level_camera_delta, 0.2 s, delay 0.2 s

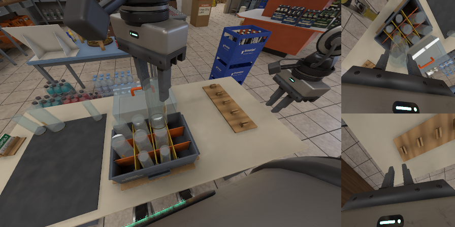R 359 289 273, 0 100 1, -4 -1 100, 22. L -35 156 197, -1 100 0, -77 -1 64, 45. Base. Head -19 50. Camera 461, 0 77 64, 100 0 0

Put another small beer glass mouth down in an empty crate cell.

R500500500500500500500 L566543515501500499489 B500500500
